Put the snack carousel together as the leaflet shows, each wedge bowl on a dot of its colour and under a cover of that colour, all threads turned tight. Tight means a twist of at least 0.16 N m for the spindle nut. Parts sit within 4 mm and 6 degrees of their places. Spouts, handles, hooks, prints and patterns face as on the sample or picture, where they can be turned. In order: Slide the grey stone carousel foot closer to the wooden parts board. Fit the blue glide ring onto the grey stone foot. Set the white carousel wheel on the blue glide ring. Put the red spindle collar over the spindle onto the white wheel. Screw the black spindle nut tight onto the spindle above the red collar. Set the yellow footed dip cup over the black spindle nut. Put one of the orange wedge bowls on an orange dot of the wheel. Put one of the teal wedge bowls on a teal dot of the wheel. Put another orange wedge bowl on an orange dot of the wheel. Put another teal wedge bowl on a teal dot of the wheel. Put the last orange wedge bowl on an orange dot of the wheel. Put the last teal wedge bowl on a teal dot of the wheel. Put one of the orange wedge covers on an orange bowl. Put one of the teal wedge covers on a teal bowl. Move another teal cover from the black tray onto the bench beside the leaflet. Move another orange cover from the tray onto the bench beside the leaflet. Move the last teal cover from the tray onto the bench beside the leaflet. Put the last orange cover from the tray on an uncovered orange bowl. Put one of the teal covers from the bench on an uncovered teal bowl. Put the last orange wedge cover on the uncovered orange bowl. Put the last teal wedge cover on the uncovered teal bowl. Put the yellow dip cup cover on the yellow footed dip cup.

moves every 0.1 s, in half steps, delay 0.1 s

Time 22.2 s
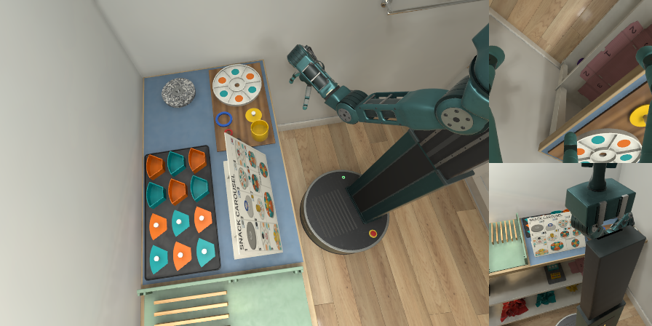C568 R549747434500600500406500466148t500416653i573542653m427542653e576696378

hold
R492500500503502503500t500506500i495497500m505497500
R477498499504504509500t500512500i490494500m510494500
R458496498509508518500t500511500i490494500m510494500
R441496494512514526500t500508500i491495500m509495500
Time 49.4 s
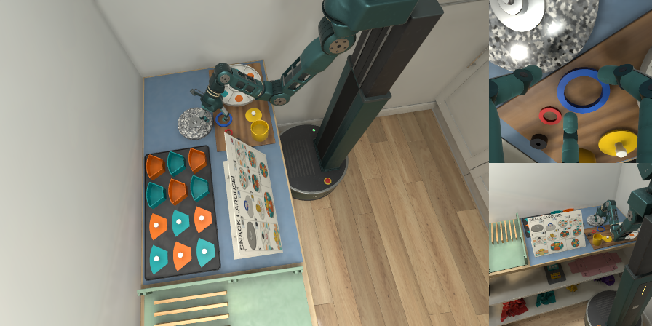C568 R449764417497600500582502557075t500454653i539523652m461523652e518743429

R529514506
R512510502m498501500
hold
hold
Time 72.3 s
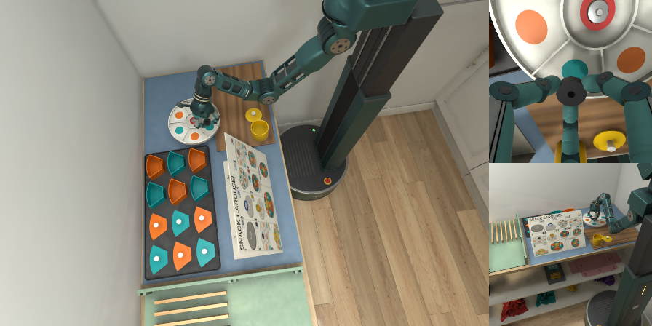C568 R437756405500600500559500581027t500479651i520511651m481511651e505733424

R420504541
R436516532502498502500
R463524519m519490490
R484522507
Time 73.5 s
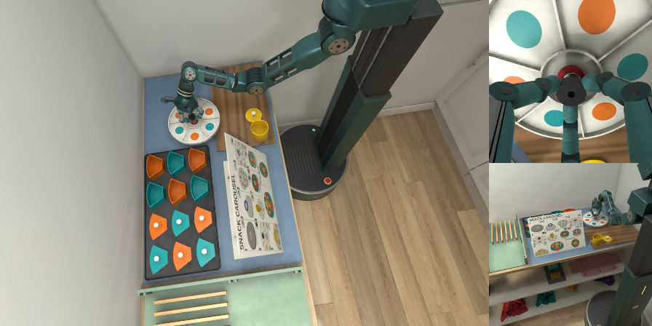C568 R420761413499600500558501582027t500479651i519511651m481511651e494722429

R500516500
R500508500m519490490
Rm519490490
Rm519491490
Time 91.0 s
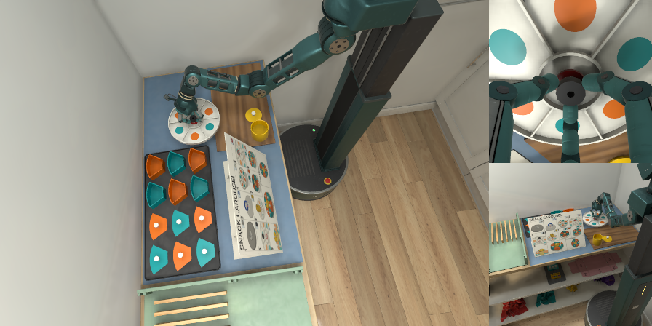C568 R420764413500600500571500570032t500476652i521512652m478513653e496725428

R500500502498396500500t500503500i499499501m503498500
R500498500498404500500t500505500i497498501m505497500
R498498500500414500500t500500501
R500500500500432500500t500499500i495497500m501500500
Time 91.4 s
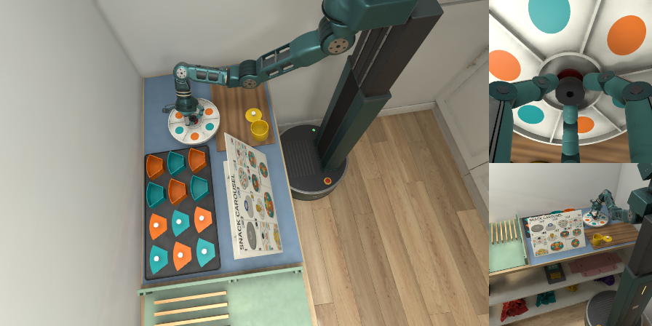C568 R420764413500600500505500600032t500476653i521512653m479512653e487712431

R500498500500458500500t500504498i496498498m506496497
R500500500500492500500t500514494i485492492m517490491
R500500498500534500500t500519491i479488487m522487487
R500498498500564500500t500518492m521488488
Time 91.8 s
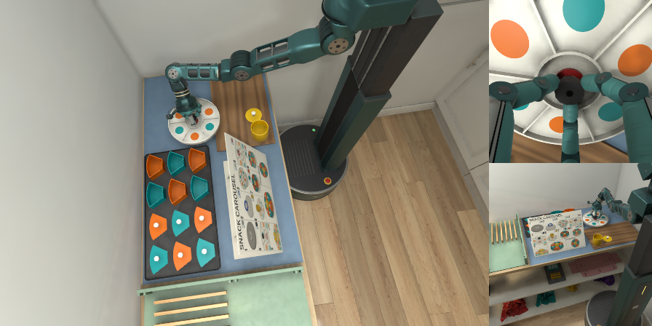C568 R420764414500600500474500597028t500478652i519511652m481511652e482702430

R500498498500580500500i481489489
R500498498500594500500t500519491i478487487m523487487
R500498498500604502500t500518492i480488488m521488488
R500498498500606502500t500519491i478487487m523487487
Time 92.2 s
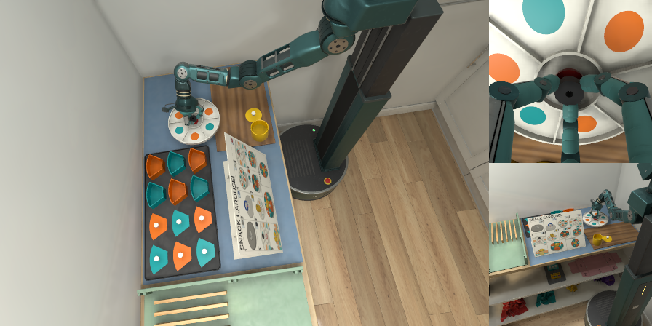C568 R420764414501600500528499596026t500478652i518510652m481511652e490717430

R498498498502606502500t500522490i475486485m525486485
R498498498502608500500t500524488i473484482m528484482
R498498498500586502500t500512495i486492493m515492493
R496498497500548502500t500499500i500500501m500500501
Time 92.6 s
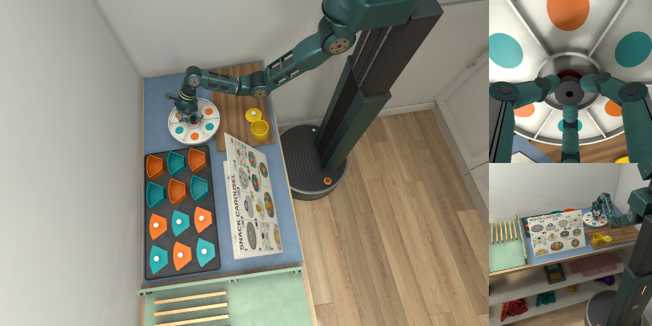C568 R421764414501600500587499550026t500478652i518510652m482511652e498727426

R496498497502496500500i501500500m499500500
R498500498502442500500t500498500i501501500m499501500
R498500500502406500500t500498500i501500499m499501499
R498500502500394500500t500497500i501500499m498501500
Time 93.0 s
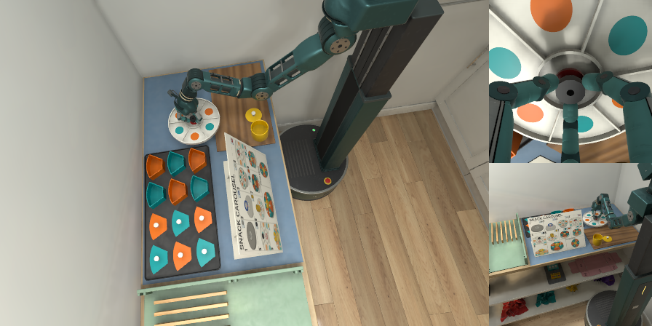C568 R421764413500600500588500547031t500476652i521512653m480511653e498727426

R498500502500394500500i501501499m498501500
R500500502500394500500m498501500
R500498500500400500500t500505500i497498501m501500500
R498498500498412500500t500505500i497498501m501500500
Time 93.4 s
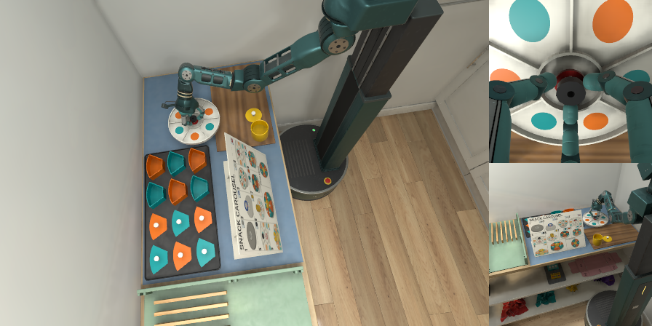C568 R420764413500600501530499595035t500473652i522513652m478513652e491718430

R498500502498420500500t500505500i496498500
R500500502500444500500t500502499i497498499m503498499
R502500500500470500500t500510496i488493494m514492494
R502500500t500516492i481489489m521488489
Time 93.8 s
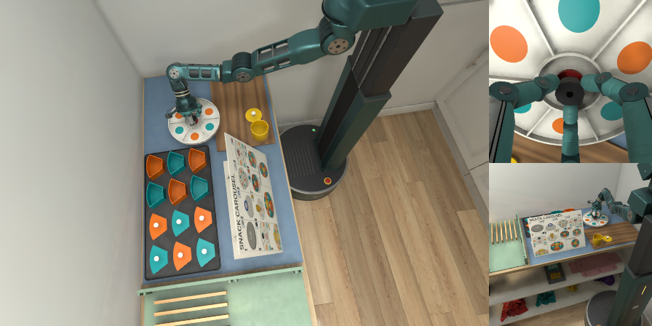C568 R420764413500600500476500597031t500477653i519511653m478513653e482703430

Rt500516492i480489488m521488488
Ri481489489m520489489
hold
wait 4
R502498500
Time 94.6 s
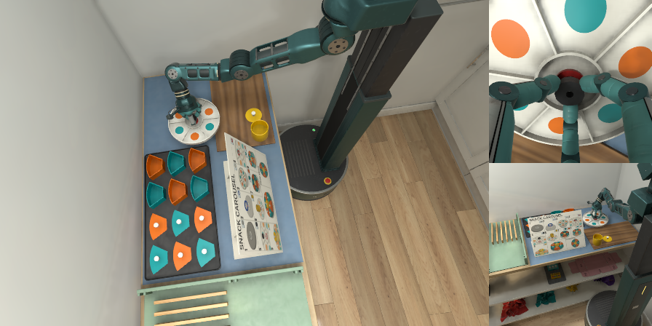C568 R420764414500600500471500596027t500478652i518510652m480511652e481700430

hold
hold
R502498500500532500500
R502498500500562500500
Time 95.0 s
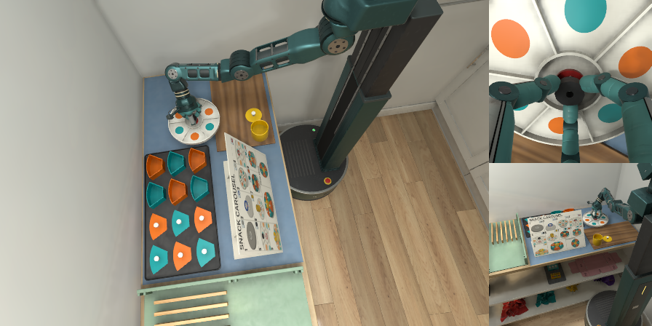C568 R420764414500600500473500596027t500478652i518510652m480511652e481701430

R502498500500582500500t500517492i481488489m521488489
R502498500500592500500t500519490i478487486m523486486
R502498498500602500500t500521489i475485484m526485484
R502498498500606500500t500519491i478487487m523486487
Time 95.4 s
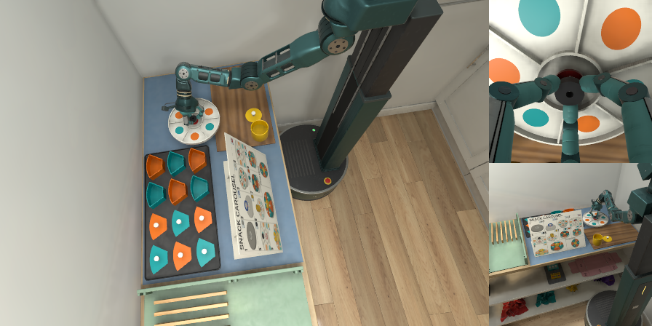C568 R420764414500600500533500594026t500478652i518510651m480511652e490717430

R502498498500606500500t500521489i476485484m525485484
R500498498502606500500t500522488i474485483m527484483
R500498498502592502500t500514494i484490491m517490491
R500498498502556502500t500502499i497498499m503498499
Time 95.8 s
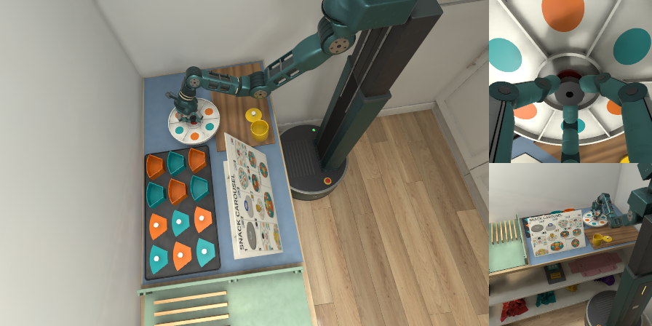C568 R420764414501600500589499546026t500479652i517510651m481511652e498726427

R500498498500508500500t500499500i501500500m499500500
R500498498500452498500t500499500i501501500m499501500
R500500498500412500500t500498500i501501500m499501500
R498500500500396500500t500498500m498501500
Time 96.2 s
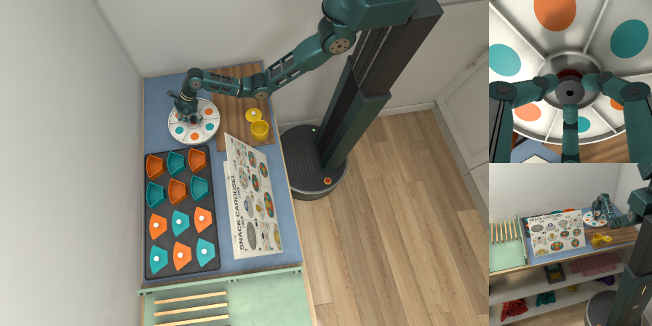C568 R421764413501600500585499552031t500476652i520512652m479512652e499727426

R498500500500394500500t500498500i501500499
R498498502500394500500
R500500500500398500500t500504500i496498500m503498500
R500498500498406500500i497498500
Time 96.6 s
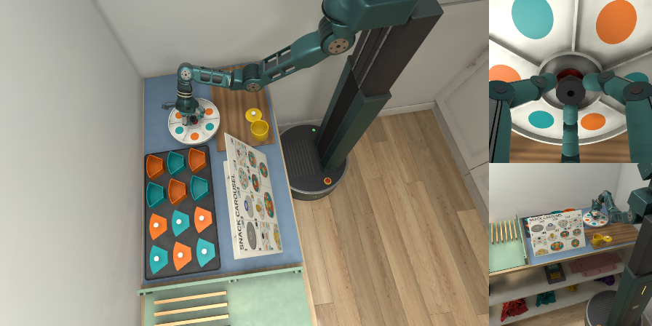C568 R420764413500600501526499597034t500474652i521512652m478513652e491719430

R500500500498416500500t500504500i501501500
R500500500500438500500t500499500i502501500
R500500500500468500500t500507497i491495496m508495496
R500500502500512500500t500515494i481489491m518490491
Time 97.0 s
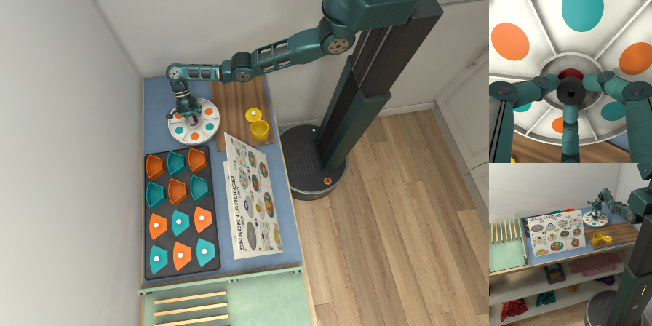C568 R421764413500600500474500596031t500476653i521512652m480512652e482703430

R498500502500552500500
R500498502500578500500t500516493i480489490m520488489
R500498502500594500500t500517491i478487487m522487487
R500500502502602502500t500518491i476486486m523486486
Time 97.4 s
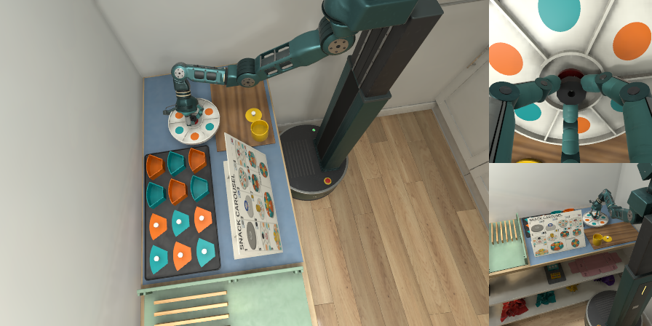C568 R421764413501600500512500599026t500479652i519511652m481511652e487712431

R500498502502606502500t500520489i473485483m526485483
R502498502500606500500t500521489i472484482m527484482
R502498502500606500500
R502498502500598502500t500515493i480488489m519489489
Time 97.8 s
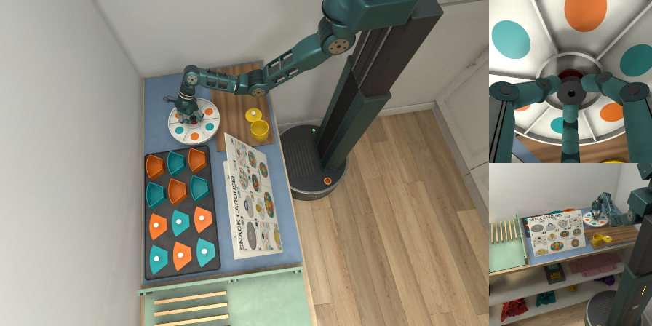C568 R420764413501600500577500564026t500479651i519511652m482511651e496725428

R502498502500564502500t500504498i494496497m506497497
R502498500500520500500t500499500i501500500m499500500
R502498500502462498500t500499500i501501500
R502500500502418498500t500499500i501501500m499501500
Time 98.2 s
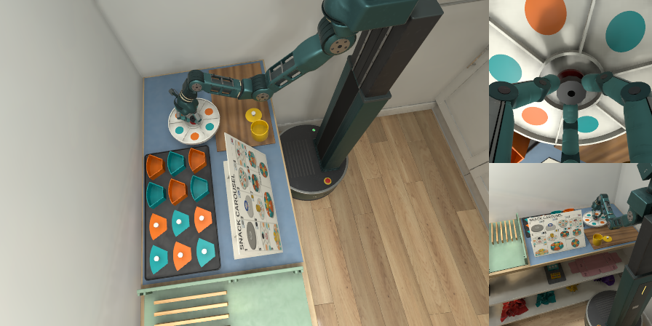C568 R420764413500600500594500535030t500477652i520512652m480512652e499728425

R500500502500396500500t500498500i501501500m499501500
R500500502498392500500i502501500m498501500
R500500500498392500500t500498500
R500500498498396500500i498499500m502499500
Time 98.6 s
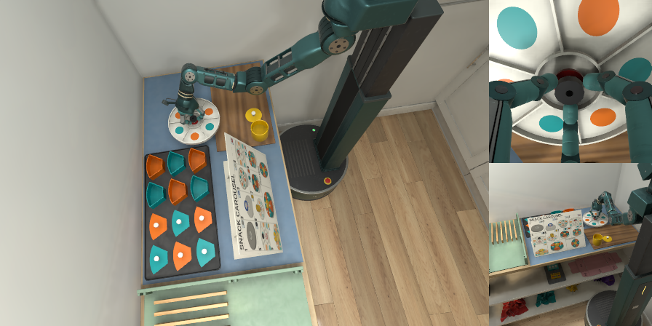C568 R420764414500600501547499588034t500475652i522513652m478513652e494722429

R498498500498404500500i497498500m503498500
R498498500500414500500
R500498500500434500500i501500500m504498500
R500500498500460500500t500502499i498499499m502499499
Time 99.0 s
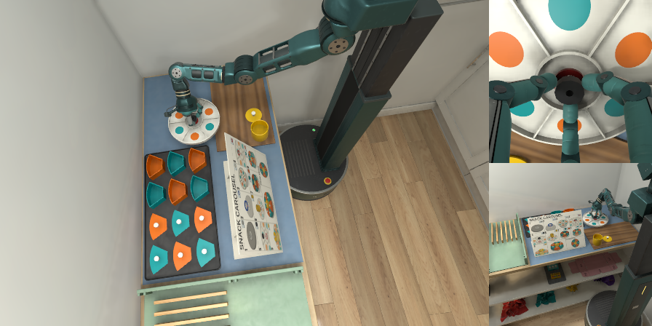C568 R420764414500600500483500598032t500474652i520512652m480512652e484708431

R500500500500502500500t500509497i489493495m511494495
R498500500500544500500t500517493i478488488m521488488
R500500500500570500500t500517493i477487487m523486486
R500500500500586500500t500513494i482489490m520488488
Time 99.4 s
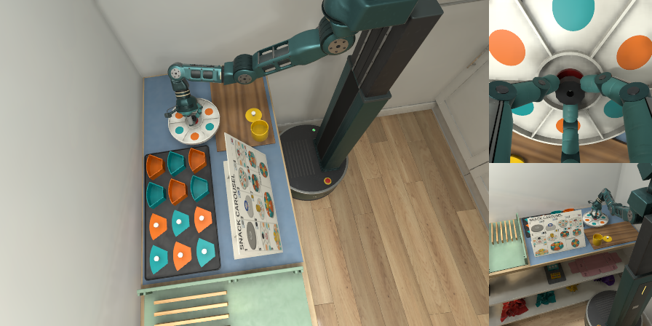C568 R420764413500600500492500600027t500478651i518510651m481511652e484706431

R502500500500598500500
R502500500500606502500
R502500500500606500500t500515493i479488488m523487486
R500500498500606500500t500517492i476487486m525485484
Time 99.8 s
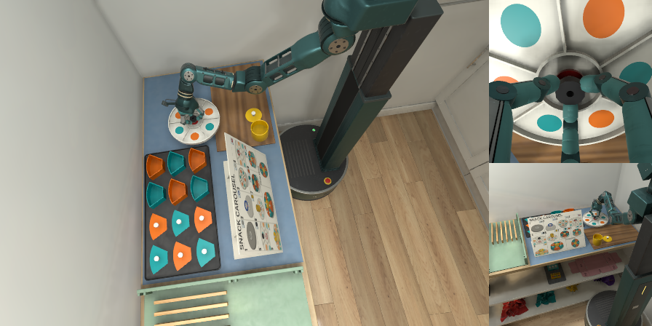C568 R420764414500600500559500581027t500478651i518510651m481511652e494722429

R500500498500602500500t500516492i479488487m523487486
R500498498500576502500t500507498i491495496m510494496
R500498498500536500500t500499500i501500500m499500500
R500500498502478500500t500498500
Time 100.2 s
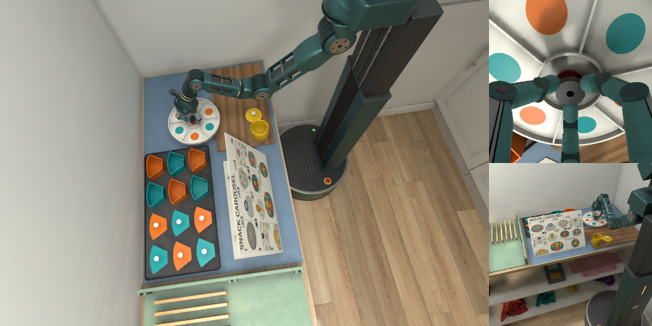C568 R420764414500600500595500532028t500477651i519511651m481511652e499728425

R500500500502428498500t500498500i501501500m499501500
R500500500500400498500t500498500m499501500
R500500502498394500500
R500500500498394500500t500501499i500500499
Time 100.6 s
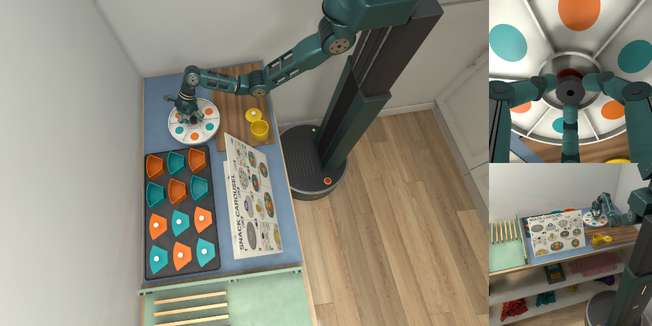C568 R421764413500600501567499574033t500475651i521512652m479512652e497725428

R498500500500394500500t500499501i501501500m501499500
R498498500500402500500t500502501m504498500
R500498500498412500500i502501501m501499500
R500498500498426500500t500504501m500500499
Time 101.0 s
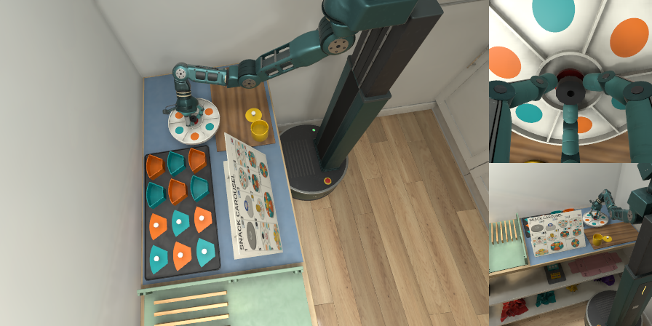C568 R421764413500600501501499600033t500475652i522513652m479512653e488713430

R500500500500452500500t500504500
R500500500500488500500t500501500i499500500m502499500
R500502502500532500500t500509496i488493495m513492495
R500502502500564500500t500518491i477487488m524486487
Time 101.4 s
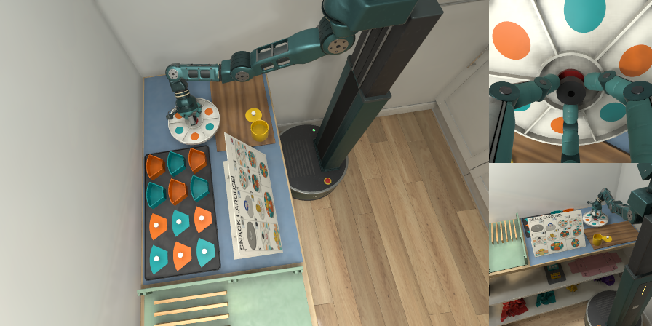C568 R420764413500600500477500597031t500477653i522513652m480512652e482702430

R500500500500582500500i480489489
R500500500500596500500t500516493i483490491m520488489
R502500500500602500500t500516492i482490490m521488488
R502500500500604502500
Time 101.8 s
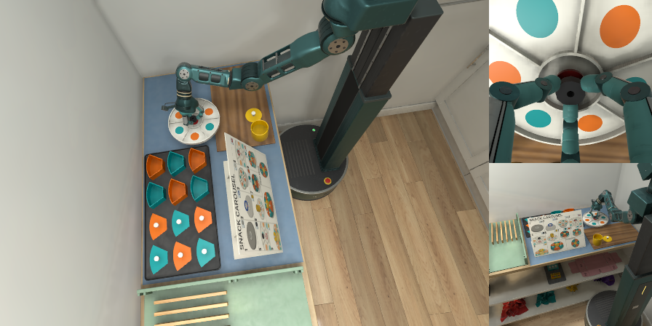C568 R420764413501600500537500593026t500479652i519511651m481511652e490717430

R502500500500606500500t500518491i480488488m524486485
R502500500500606500500t500521489i477486486m526484483
R500500500500586500500t500511495i488493494m514492493
R500498498502550502500t500499500i500500501m500500501
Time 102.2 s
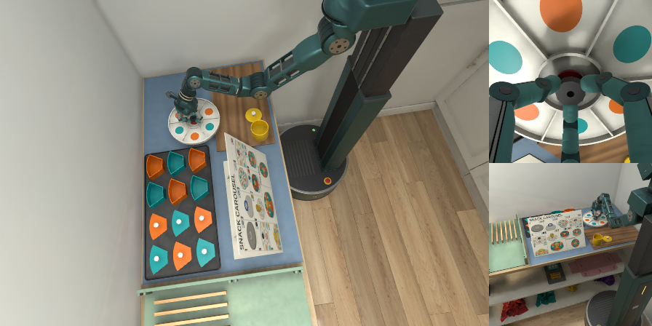C568 R420765414500600500590500543026t500479652i519511651m481511652e498727426

R502498498502496500500i501501500m499500500
R502500498500440500500t500499500i501501500m499501500
R500502500500406498500t500499499i501501499m498501499
R500500500500396500500t500498500i502501500m498501500
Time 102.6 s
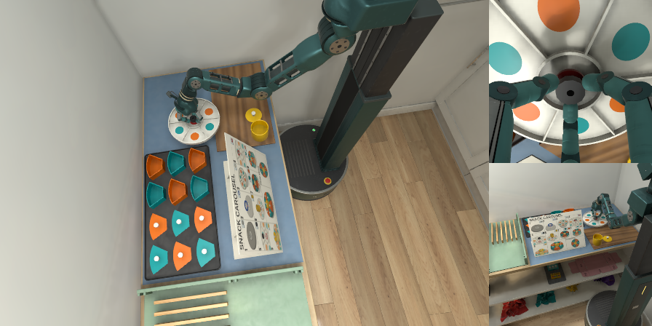C568 R420764413500600500583500555031t500476652i521512652m479512652e499727426

R500500500500394500500m498501500
R500500502498394500500t500498500i501500500m498501500
R498498500498398500500t500504500i498499501m504498500
R498498500498408500500m504498500
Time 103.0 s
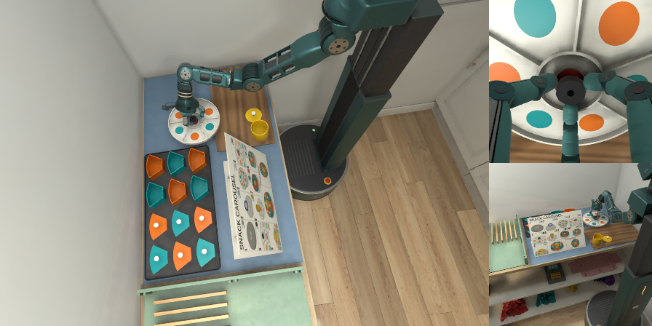C568 R421765414500600500522500598035t500474652i522513652m477513652e491718430

R498498500500418500500i497498501m504498500
R500498502500444500500t500499500i496498500m499500500
R500500500500472500500t500507497i491495496m510494495
Rt500515493i483490490m519489490
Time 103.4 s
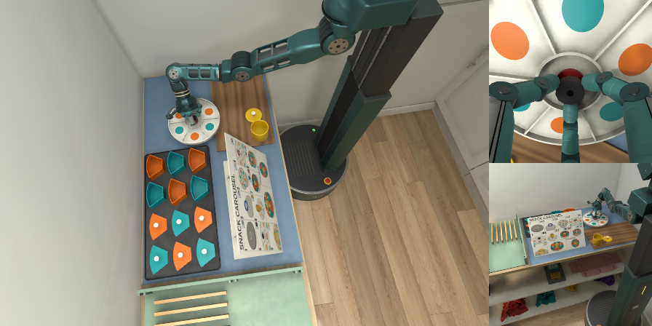C568 R420764413500600500473500596030t500477652i520512653m479512653e482702430

R502500500500498500500t500517492i480489488m521488488
Ri481489489m520488489
Rm519489490
R500498498500504500500t500520490i477487486m523486486
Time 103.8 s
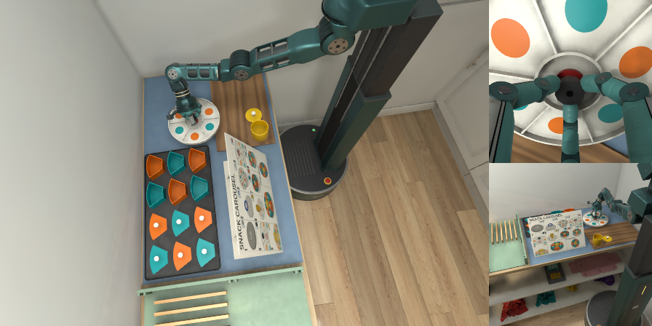C568 R420765414500600500471500596027t500478652i519511652m481511652e481701430

R500498500500528500500t500516493i482489490m519489490
R500498500500558500500
R500498500500578500500m519488490
R500500498502592500500m519488490
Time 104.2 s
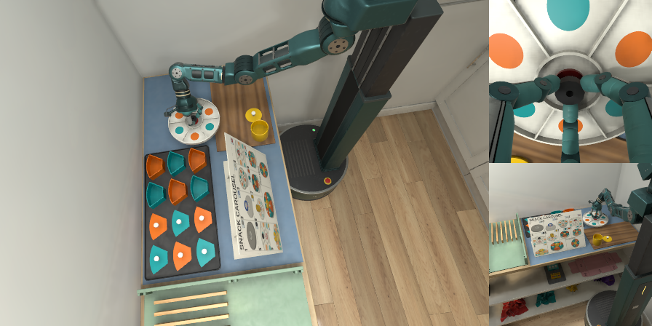C568 R420765414500600500498500600027t500478652i519511652m481511652e485708431

R502500498502602500500i482489490m519488490
R502500498500606502500t500518492i480488488m521487488
R500500498500606502500t500520490i477486485m523485485
R500500498500606500500t500523488i474484483m526484483
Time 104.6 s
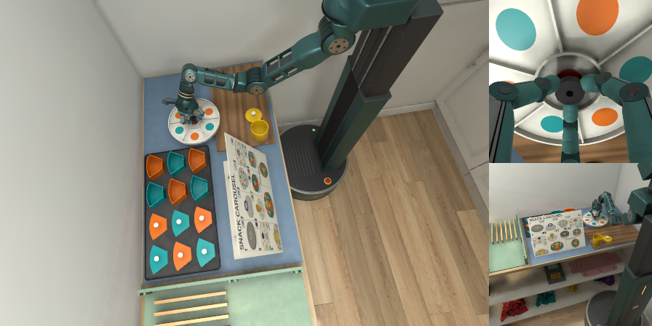C568 R420765414500600500565500576026t500478652i518511652m481511652e494723429

R500498498500594500500t500515493i482489490m518489490
R498498498502560502500t500504498i496497498m504497498
R498498498502514500500t500499500i501500500m499500500
R500500498502458500500t500498500i501501500m499501500
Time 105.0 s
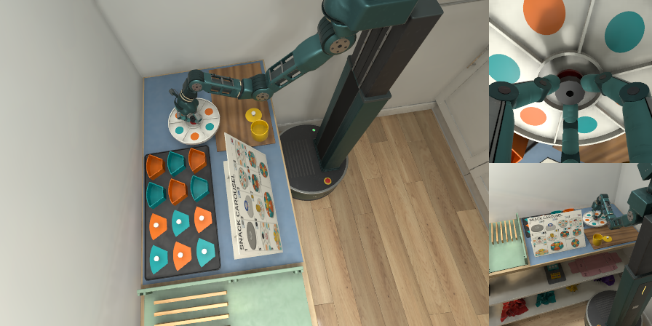C568 R421765414500600500595500532028t500478652i520511652m481511652e500728425

R500500500500414498500t500498500i501501500m499501500
R500500500500396498500t500498500i501501500m498501500
R498500502500394500500t500498500m498501500
R498500502500394500500t500499500i502501500m498501500
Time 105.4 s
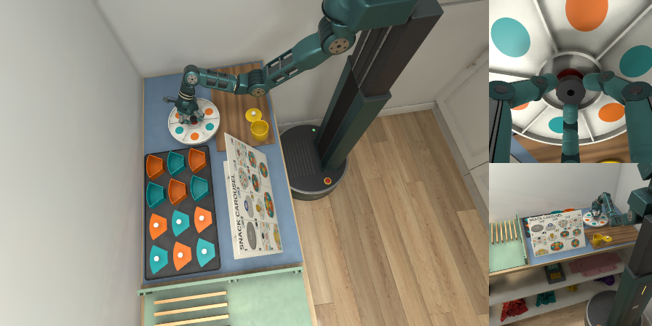C568 R421765413500600501561499579033t500475652i522512652m479512652e496724428

R500498500498396500500t500503500i497498500m503498500
R500498500498406500500t500504500i496498500
R498500502500418500500t500504500
R498500500500436500500t500501500i499499500m501500500
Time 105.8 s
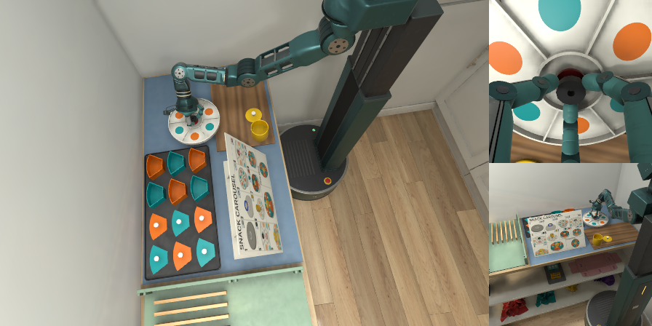C568 R421765413500600500495500600030t500476652i520512653m480512652e487712431

R500498500500462500500t500508497i489494495m512493495
R500500500500502500500t500517492i478488487m523487487
R498500500500544500500
R500498502500570500500i478488488m522487487
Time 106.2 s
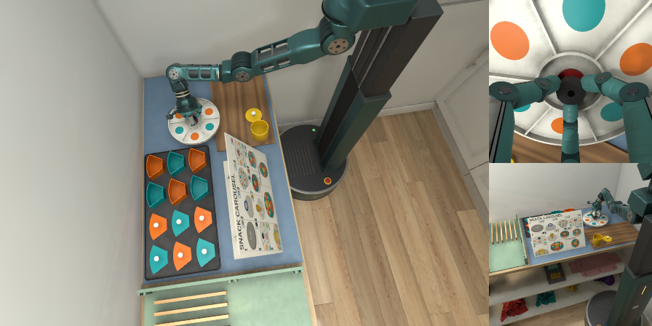C568 R421765413500600500479500598027t500479652i519511652m481511652e482703430

R500498502500588502500t500517492i476487486m524486485
R500500502500598502500t500518491i475486485m525486484
R500498500500604502500t500520490i473485483m527484482
R500498500500606500500t500520489i472485482
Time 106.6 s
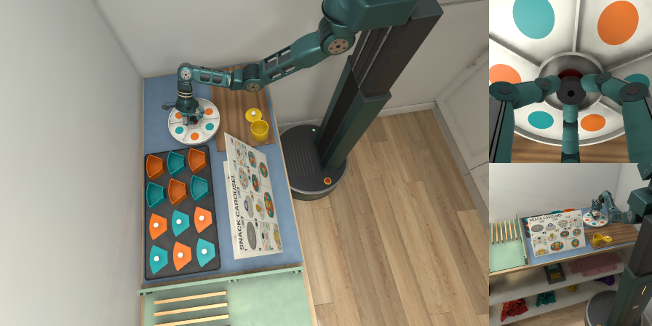C568 R421765413500600500542500591026t500479651i519511652m482511652e491719430

R500498500500606500500
R500498500500604500500t500517491i476487485m524486485
R500498500500576502500t500507497i489494495m511494495
R500498500500536500500t500499500i500500501m500500501
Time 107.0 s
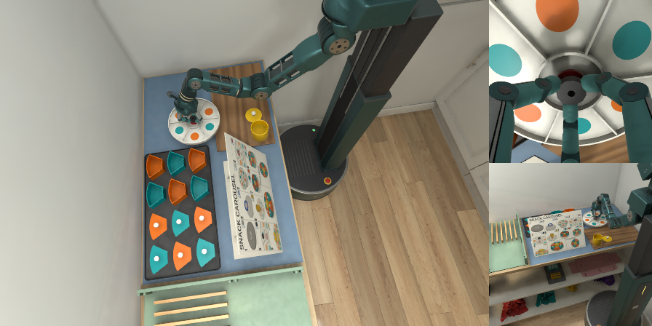C568 R420765413500600500592500539026t500479651i519511652m481511652e499727426

R500498500502478500500t500499500i501500500m499500500
R502500502502428498500t500498500i501501499m499501499
R502502502500400500500t500498500i501501499m499501499
R500500502498394500500t500497500i502501500m498501500
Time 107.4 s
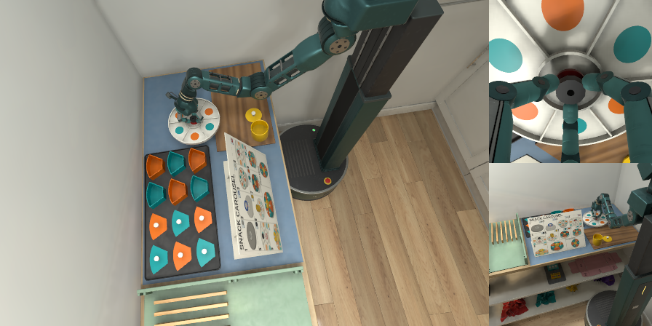C568 R421764414500600501580499560031t500476652i521512652m479512652e498727426

R500500500498394500500i502501500m498501500
R500500500500394500500t500500501i499500501m501500501
R500500498500402500500t500503500i496498500m504498500
R498498500498414500500t500504500
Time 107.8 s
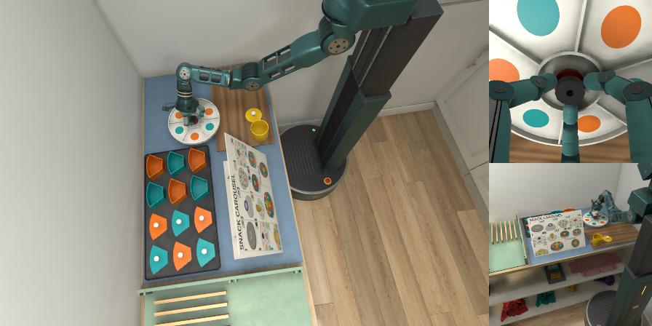C568 R421765414500600501517499599034t500474652i522513653m478513653e490717430

R498498500498426498500t500504500i498499500m505497500
R500498500500452500500t500499500m501499499
R502500500500484500500t500509496i488493494m513492493
R500502500500526500500t500516492i479488488m521488487
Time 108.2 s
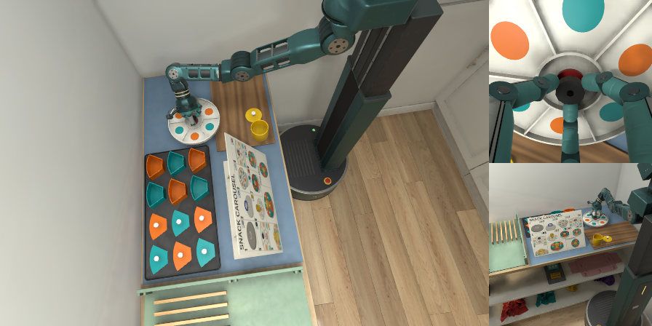C568 R420764413500600500473500596030t500476652i520512653m480511653e482702430

R500500500500560500500t500516493i479488488m521488488
R502498500500582500500
R502498500500596500500i481489489
R502500500500602500500t500516492i478487487m524486486
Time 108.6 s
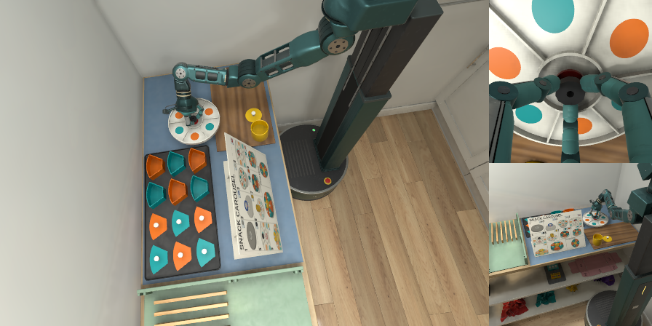C568 R420765414500600500517500598026t500478651i518511652m481511652e488713431

R502500500500606500500t500519491i475486485m526485484
R502498500500606500500t500521489i473485482m529483481
R502500498502606500500
R502498498502590502500t500512495i484491492m517490491
